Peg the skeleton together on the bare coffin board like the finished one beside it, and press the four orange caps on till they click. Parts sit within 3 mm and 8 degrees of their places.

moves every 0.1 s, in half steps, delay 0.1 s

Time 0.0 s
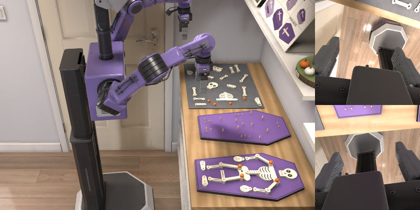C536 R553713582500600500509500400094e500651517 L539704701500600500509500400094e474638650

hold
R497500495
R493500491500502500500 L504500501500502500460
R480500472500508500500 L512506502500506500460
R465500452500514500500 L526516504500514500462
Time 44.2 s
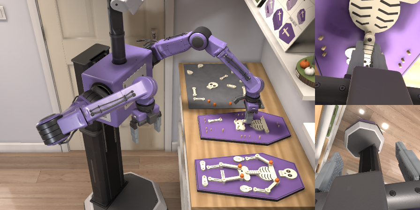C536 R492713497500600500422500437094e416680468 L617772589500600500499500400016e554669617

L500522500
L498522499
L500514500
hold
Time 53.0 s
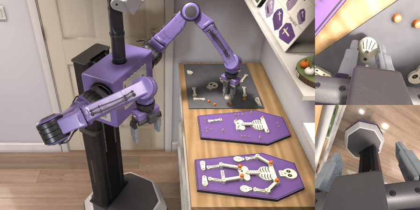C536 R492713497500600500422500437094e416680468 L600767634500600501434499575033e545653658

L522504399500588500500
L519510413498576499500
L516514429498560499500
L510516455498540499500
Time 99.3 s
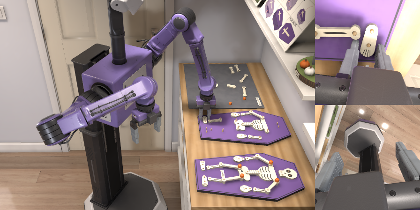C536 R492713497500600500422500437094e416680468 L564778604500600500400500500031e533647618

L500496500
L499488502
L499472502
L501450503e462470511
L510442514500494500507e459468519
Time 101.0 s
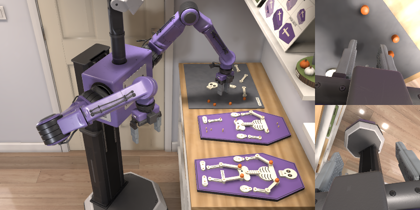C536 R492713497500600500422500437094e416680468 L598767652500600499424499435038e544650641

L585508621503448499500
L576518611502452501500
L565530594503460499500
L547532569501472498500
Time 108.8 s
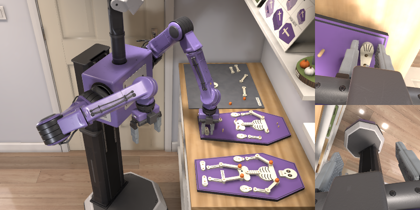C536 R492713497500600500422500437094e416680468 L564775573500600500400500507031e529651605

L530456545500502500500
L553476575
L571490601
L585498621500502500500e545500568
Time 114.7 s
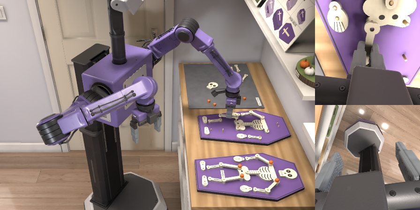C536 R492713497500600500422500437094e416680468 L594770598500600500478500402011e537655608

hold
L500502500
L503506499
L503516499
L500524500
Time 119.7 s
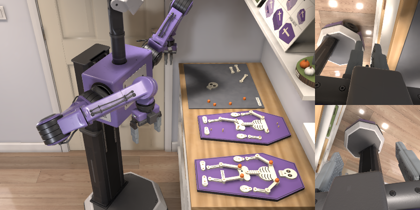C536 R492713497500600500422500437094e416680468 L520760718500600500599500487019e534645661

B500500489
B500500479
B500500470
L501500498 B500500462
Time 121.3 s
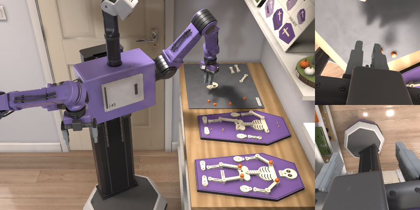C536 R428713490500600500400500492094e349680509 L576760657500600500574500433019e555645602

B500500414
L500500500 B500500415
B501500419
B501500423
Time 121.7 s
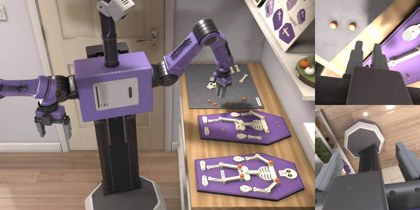C536 R400713500500600500402500520094e327680544 L588760620500600500553500415019e552645570

B500500427
B500500432
B500500439
B500500445
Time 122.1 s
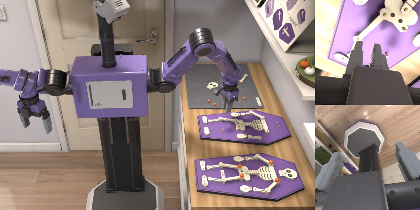C536 R383713511500600500407500537094e321680563 L590760593500600500536500407019e546645554

B500500452
L501500501 B500500460
R501500499 L500500503 B500500468
L500500503500498500500 B500500476
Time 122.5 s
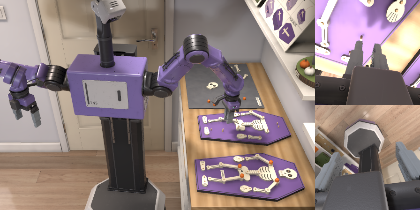C536 R371713521500600500414500550094e317680582 L588760574500600500522500403019e539645541

B500500484
R501500498 L500500503
B494500506
L502500501 B482500522
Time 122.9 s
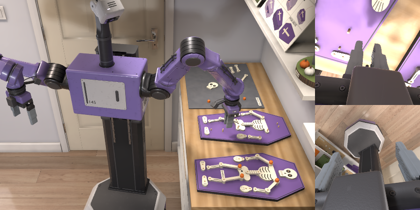C536 R368714525500600500416500555094e317680588 L587760567500600500518500402019e537645537

L502500504 B467499539
R505494509 L504500511 B455498554
L504500514 B445497565
B439496571
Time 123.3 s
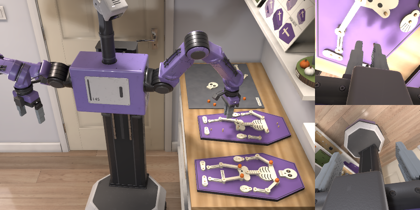C536 R379713530500600500410500544094e322680587 L591760598500600500530500405019e547645567

B435496574
R497502500 B436496573
B440496568
B448497560
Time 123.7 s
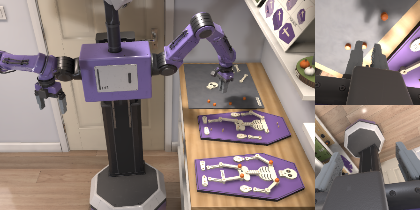C536 R395713541500600500404500527094e327680587 L591760647500600500547500412019e552645603

B458498547
B471499532
R498504492 B486499517
R497502493 L499500489
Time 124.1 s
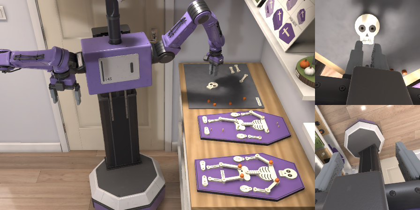C536 R406713554500600499401500512094e332680587 L584760688500600499560499420019e552645638

L502500490
hold
hold
hold
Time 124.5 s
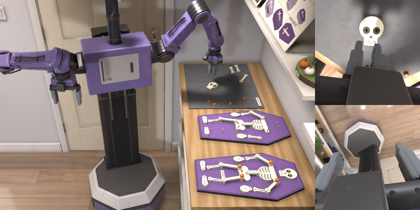C536 R406714552500600500401500512094e332680587 L584760686500600500560500420019e552645637

L503500505500498500500 B500500500
L511500508500494500507
L527500525500484500500
L547500546500474500500
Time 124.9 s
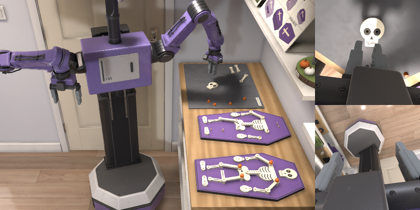C536 R406713553500600500401500512094e332680587 L584760688500600500561500420026e553645638

L570502573500460500500e566550522
L589502593500450500500e577566532
L600500603500444500500
L604500606502442499500
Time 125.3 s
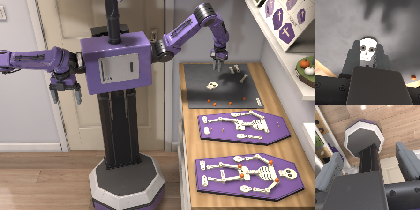C536 R405713553500600500401500512094e332680587 L595760698500600499576500435026e563652642

L605502607502440499500e568588567
L605508609501440497500e566606568
L605526609501440497500e559624578
L605544603501442497500e547638589
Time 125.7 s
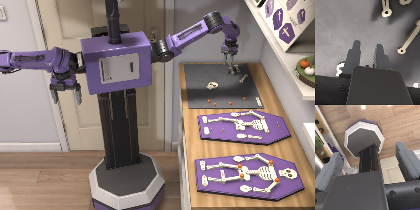C536 R405713553500600500401500512094e332680587 L616760720499600499596501471026e578673657

L589558588502450499500e531642589
L572562572501460497500e515638582
L545550547501474497500
L525532526501486497500
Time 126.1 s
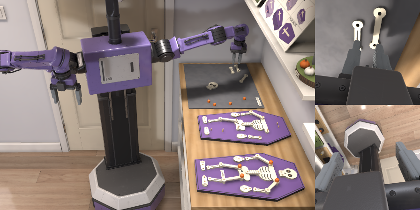C536 R406713553500600500401500512094e332680587 L631770735499600500600501500026e581697672

L511514510501494497500
hold
L501500502
hold
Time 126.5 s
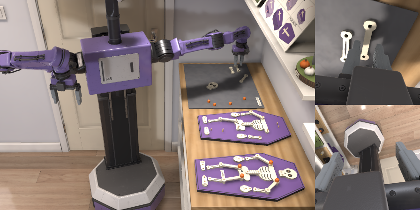C536 R406713553500600500401500512094e332680587 L633773737500600500600500504026e581700674

hold
L500508500
L497518499
L497528499
L497532499
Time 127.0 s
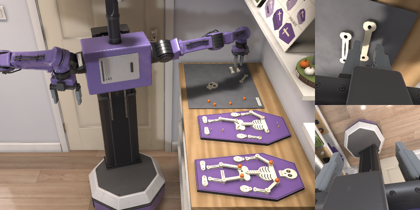C536 R406713553500600500401500512094e332680587 L633775737500600500600500504026e581701674

L499528498
L500520500
L500512500
L500506500500500500474
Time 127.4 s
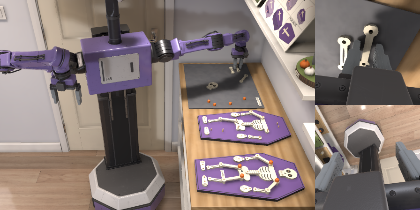C536 R406713553500600500401500512094e332680587 L633779737500600500600500504026e581702675

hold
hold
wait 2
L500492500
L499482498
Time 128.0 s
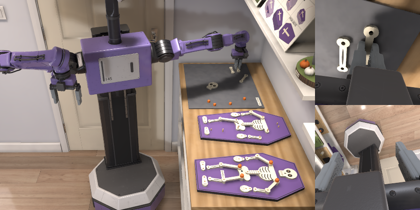C536 R406713553500600500401500512094e332680587 L633780737500600500600500504011e581702675

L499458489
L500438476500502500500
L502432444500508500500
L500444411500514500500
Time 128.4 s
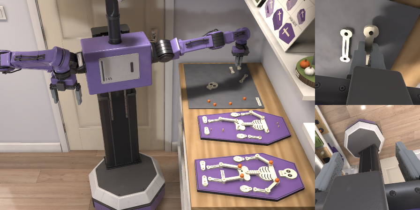C536 R406713553500600500401500512094e332680587 L633772734500600500600500503011e581698672

L500466374498518501500
L499484350499522503500
L499496336499524503500
L500500334501524502500e478448389
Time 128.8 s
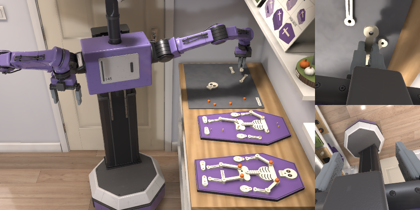C536 R406713553500600500401500512094e332680587 L633766713501600500600499492011e581683657

L499500334498524501500e472458391
L499500334498524501500
L500500334498524501500
L500502334498526501500
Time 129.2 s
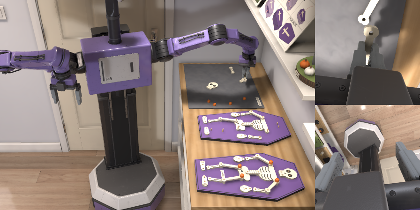C536 R406713553500600500401500512094e332680587 L633766684500600500597500478011e577674637

L500500334500524500500
L499500334500524500500e456488421
L499498336500524500500e458498425
L499500336498524501500e459504433
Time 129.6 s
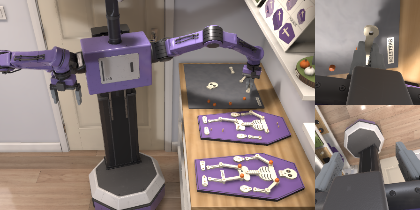C536 R406713553500600500401500512094e332680587 L633766651500600501592500462011e567670619

L501500335498524501500e463506440
L501500335498524501500e465510446
L502498337498524501500e468514451
L499500336498524501500e472522456
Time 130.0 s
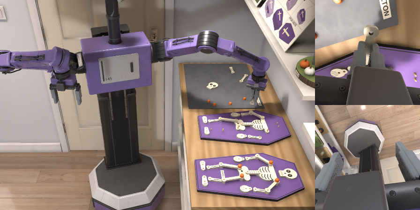C536 R406713553500600500401500512094e332680587 L633766625500600500587500450011e562671611

L499500336500524500500e477526460
L499500336500524500500e484532466
L501500340499524498500e492540469
L500502347497522499500e501548475
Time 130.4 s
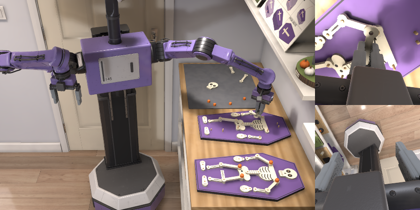C536 R406713553500600500401500512094e332680587 L633766593500600501577501436011e557678602

L501508367497520499500e507552481
L499514392498516501500
L501516428498510501500
L502512462498506501500
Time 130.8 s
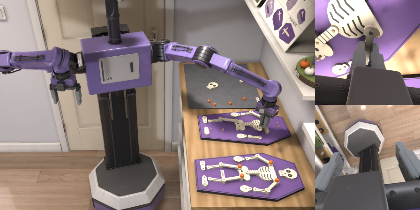C536 R406713552500600500401500512094e332680587 L633768572500600500570501428011e558687599

L502508486
hold
L500502500499500498500
hold
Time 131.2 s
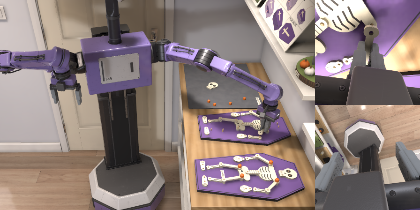C536 R406713553500600500401500512094e332680587 L633770570499600500569500428011e559688600

hold
hold
L502504499
L504510498
L504516498
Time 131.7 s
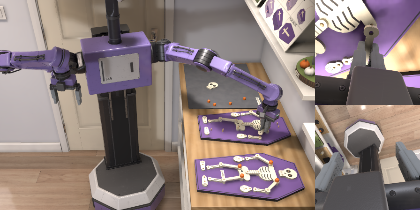C536 R406713553500600500401500512094e332680587 L633770570500600500569500428011e559689599

L502520499
L500518500
L500518500
L500516500
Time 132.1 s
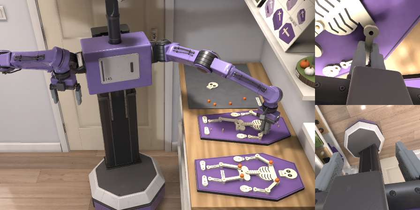C536 R406713553500600500401500512094e332680587 L634773570500600500569500428011e560691599

L500518500
L501514502
hold
hold
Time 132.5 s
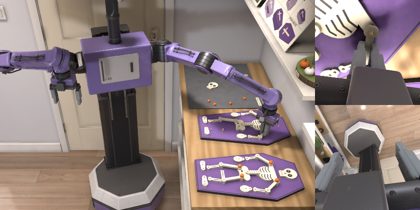C536 R406713553500600500401500512094e332680587 L634776570500600500569500428011e560692600

hold
hold
L500502500500500500510
L500502500500500500508
hold
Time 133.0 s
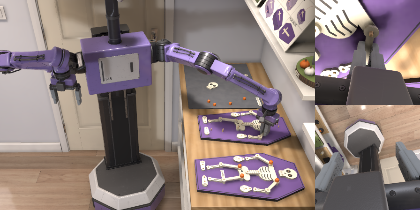C536 R406713553500600500401500512094e332680587 L634776570500600500569500428020e560692600

hold
L500494500
L500488500
L501472502
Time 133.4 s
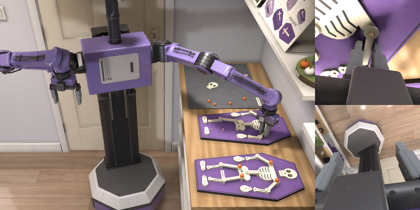C536 R406713553500600500401500512094e332680587 L634776570500600500569500428019e560692600

L500454504
L498448519500498500507
L497456539500494500500
L493474574500488500500e483450501
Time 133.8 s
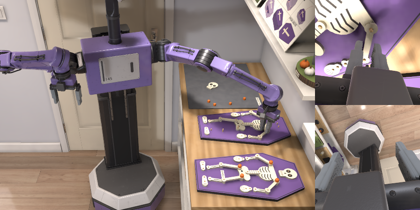C536 R406713552500600500401500512094e332680587 L634770571500600499569499428025e559688600

L493488610501484502500e480450505
L491498639501480502500
L490500655501476502500
L490500664502474499500
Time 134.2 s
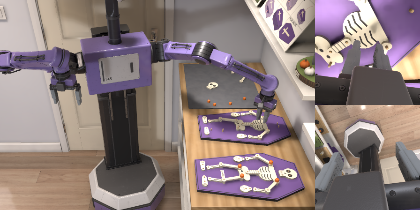C536 R406713552500600500401500512094e332680587 L632766587500600499575500434026e556678601

L489500667502474499500e508462531
L489500667502476499500e516472534
L489500667501476502500e524478542
L489500667501474502500e530482548
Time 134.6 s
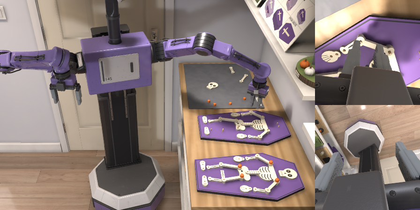C536 R406713553500600500401500512094e332680587 L631766617500600499585499447026e558671607

L489500667501474502500e535486554
L488502665502474499500e537492558
L488502665502476499500e539496563
L488500665502476499500e542504569
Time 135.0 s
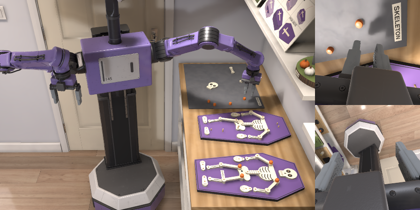C536 R406713553500600500401500512094e332680587 L629766646500600499592500461026e564668616

L488500665500476500500e544510574
L489500667500474500500e544516579
L489500667501474502500
L488500665503474501500
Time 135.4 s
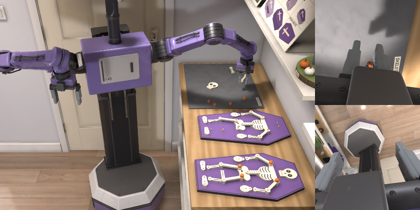C536 R406713553500600500401500512094e332680587 L627766675500600499597500475026e571669629

L488500665503476501500
L487504663502476499500
L489510663502476499500
L488520647502478499500e523564595
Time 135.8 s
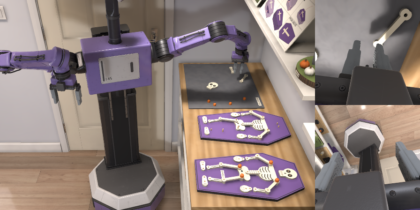C536 R406713553500600500401500512094e332680587 L624767708499600499600501492026e579677651

L491530626502480499500e517570583
L495532591501486497500
L497524555501492497500
L500514524502496499500
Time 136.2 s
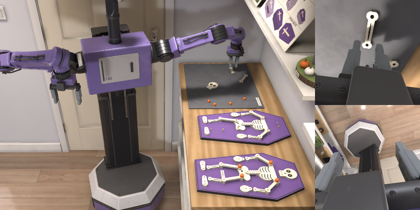C536 R406713553500600500401500512094e332680587 L623771728499600499600501503026e581686662

L502504508
hold
hold
hold
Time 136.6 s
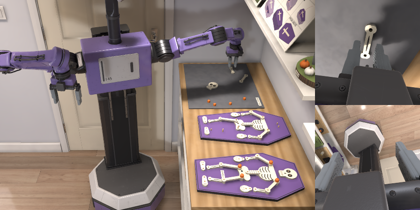C536 R406713553500600500401500512094e332680587 L623773732500600500600500504026e582688665

L502508499
L501518497
L501528497
L501530497
L500528500
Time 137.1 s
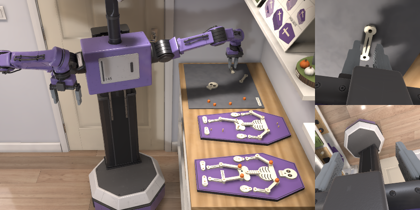C536 R406713553500600500401500512094e332680587 L623775731500600500600500504026e582689665

L500522500
hold
L500506500499500498474
hold
